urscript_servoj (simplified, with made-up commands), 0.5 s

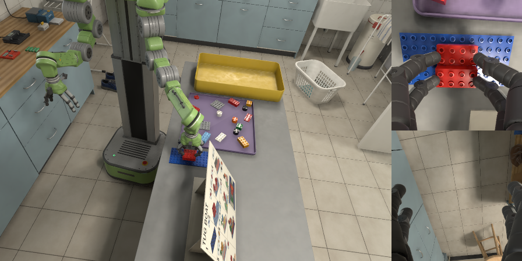R joints -5 -37 93 61 107 163 22, 427 -166 107, 0 0 -100, 0 100 0, 126, tips 18 -74 147, 18 74 147, -18 74 147, -18 -74 147. L joints 37 27 54 15 43 -132 -70, 483 528 56, -17 -2 -98, -15 99 1, 41, tips 18 28 146, 18 -28 146, -18 -32 147, -18 31 147. Torso joints 740. Base. Camera 1300 673 1044, -69 -11 -71, -24 97 8
right: servoj([-0.0874, -0.6394, 1.6289, 1.0664, 1.8650, 2.8408, 0.3817])
right: rq_move(0)
right: set_thumb([0.018, -0.074, 0.147])
right: set_index([0.018, 0.074, 0.147])
right: set_middle([-0.018, 0.074, 0.147])
right: set_ring([-0.018, -0.074, 0.147])
left: servoj([0.6441, 0.4756, 0.9497, 0.2562, 0.7550, -2.3091, -1.2301])
left: rq_move(173)
left: set_thumb([0.018, 0.028, 0.146])
left: set_index([0.018, -0.028, 0.146])
left: set_middle([-0.018, -0.032, 0.147])
left: set_ring([-0.018, 0.031, 0.147])
set_torso([0.740])
set_base([0.000, 0.000, 0.0000])

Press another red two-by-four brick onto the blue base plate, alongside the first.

right: servoj([-0.0880, -0.6377, 1.6282, 1.0650, 1.8648, 2.8408, 0.3821])
left: servoj([0.6462, 0.4671, 0.9233, 0.2741, 0.7346, -2.2787, -1.2506])
left: rq_move(172)
left: set_thumb([0.018, 0.028, 0.147])
left: set_index([0.018, -0.028, 0.147])
left: set_middle([-0.018, -0.001, 0.136])
left: set_ring([-0.018, 0.002, 0.137])
set_base([0.000, 0.000, -0.0003])
